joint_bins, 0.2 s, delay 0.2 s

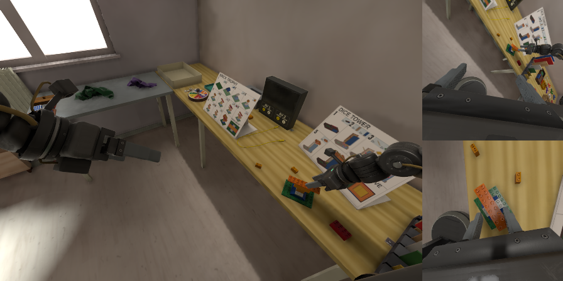R joints 93 85 -118 111 -39 -6 -97, 438 -495 115, 40 21 -89, 47 -88 0, 45. L joints 163 29 -147 144 -5 3 -9, 382 98 450, 30 -60 -74, -51 -76 41, 110. Torso joints 776. Base. Camera 132 -15 698, 73 -13 -67, -18 -98 0

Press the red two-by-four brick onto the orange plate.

126 134 130 139 125 109 155 196 128 128 128 128 128 128 128 255 128 128 128 128
